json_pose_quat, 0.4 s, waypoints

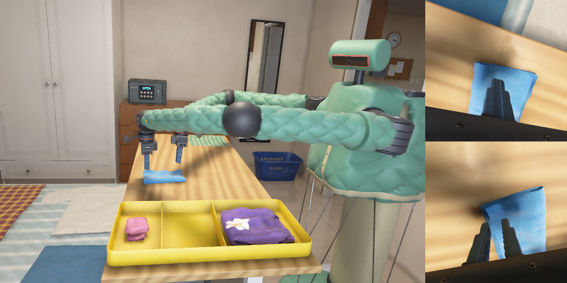R 783 -196 69, 9 14 -99, -9 99 13, 19. L 924 -113 67, -2 0 -100, 9 -100 -1, 0. Base. Camera 862 1107 546, -17 -95 -28, -98 16 7
{"right": {"position": [0.783, -0.196, 0.069], "rotation": [0.048, -0.043, 0.996, 0.067], "gripper": 0.019}, "left": {"position": [0.924, -0.113, 0.067], "rotation": [0.002, -0.999, -0.047, 0.010], "gripper": 0.000}, "base": [0.000, 0.000, 0.000]}

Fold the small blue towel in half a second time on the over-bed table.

{"right": {"position": [0.783, -0.187, 0.073], "rotation": [0.052, -0.041, 0.998, -0.002]}}
